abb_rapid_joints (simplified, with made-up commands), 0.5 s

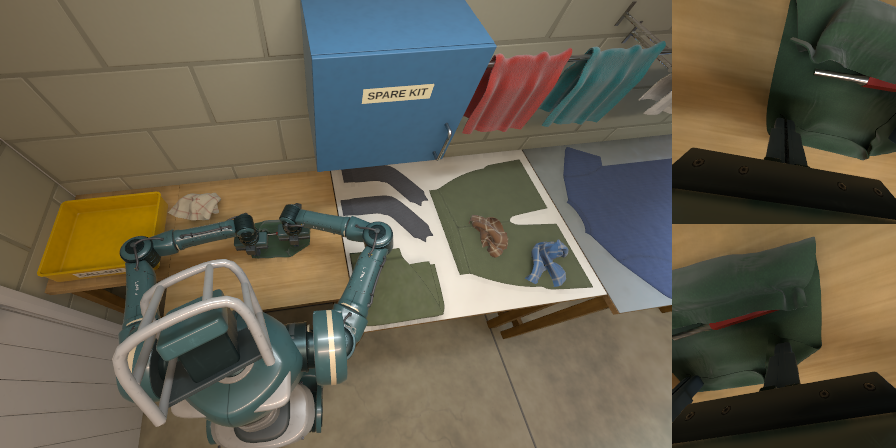R joints 94 32 -104 98 -89 77 -114, 461 -114 19, 0 1 -100, 1 -100 -1, 0. L joints 86 21 -94 97 85 -86 77, 435 36 16, 0 1 -100, 1 -100 -1, 2. Torso joints 322. Base. Camera -56 -201 1080, 49 -6 -87, -9 -100 2
T_ROB_R: MoveAbsJ [93.5,31.9,-103.6,98.4,-88.8,77.4,-114.4], v10, fine, tool0;
T_ROB_R: g_MoveTo 0.0;
T_ROB_L: MoveAbsJ [85.6,20.5,-94.3,96.8,85.0,-85.5,77.3], v10, fine, tool0;
T_ROB_L: g_MoveTo 2.0;
Set_torso [322.0];
Set_base [0.0,0.0,0.0];

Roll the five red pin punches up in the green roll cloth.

T_ROB_R: MoveAbsJ [93.7,31.9,-103.5,98.5,-88.6,77.7,-114.4], v10, fine, tool0;
T_ROB_R: g_MoveTo 27.0;
T_ROB_L: g_MoveTo 0.0;
